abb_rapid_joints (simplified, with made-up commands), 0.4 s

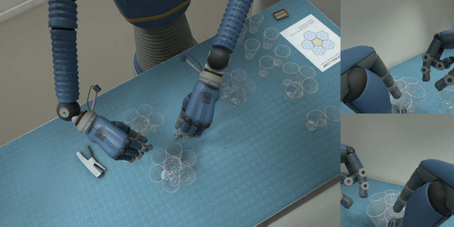R joints 111 7 -20 63 -79 58 91, 923 -297 152, 14 56 -82, 92 24 32, 5, tips 26 53 197, 29 97 199, 11 70 119, -18 65 106. L joints 97 8 58 59 -52 -6 17, 918 -150 154, 9 -56 -83, -90 32 -31, 7, tips 27 -51 198, 29 -98 200, 11 -70 120, -18 -65 106. Torso joints 226. Camera 1301 -191 1134, -43 3 -90, 32 94 -12
T_ROB_R: MoveAbsJ [110.8,7.4,-20.0,62.6,-79.4,57.8,91.3], v10, fine, tool0;
T_ROB_R: g_MoveTo 4.7;
T_ROB_R: Set_thumb [26.4,52.6,197.1];
T_ROB_R: Set_index [29.2,96.6,199.0];
T_ROB_R: Set_middle [10.7,69.9,119.2];
T_ROB_R: Set_ring [-18.5,64.7,106.0];
T_ROB_L: MoveAbsJ [97.2,7.7,57.7,58.9,-52.4,-5.7,17.4], v10, fine, tool0;
T_ROB_L: g_MoveTo 7.0;
T_ROB_L: Set_thumb [26.7,-51.1,197.6];
T_ROB_L: Set_index [28.9,-97.9,199.6];
T_ROB_L: Set_middle [10.9,-70.0,119.6];
T_ROB_L: Set_ring [-18.2,-64.7,106.5];
Set_torso [226.4];

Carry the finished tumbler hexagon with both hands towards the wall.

T_ROB_R: MoveAbsJ [109.2,6.5,-20.1,59.3,-79.5,56.6,91.6], v50, fine, tool0;
T_ROB_R: g_MoveTo 8.0;
T_ROB_R: Set_thumb [26.0,50.2,197.7];
T_ROB_R: Set_index [28.7,99.2,199.6];
T_ROB_R: Set_ring [-18.5,64.8,106.1];
T_ROB_L: MoveAbsJ [94.4,4.7,60.8,52.9,-53.4,-7.9,14.7], v80, fine, tool0;
T_ROB_L: g_MoveTo 8.5;
T_ROB_L: Set_thumb [26.4,-50.2,197.8];
T_ROB_L: Set_index [28.7,-99.1,199.8];
T_ROB_L: Set_middle [11.0,-70.0,119.9];
T_ROB_L: Set_ring [-18.2,-64.9,106.8];
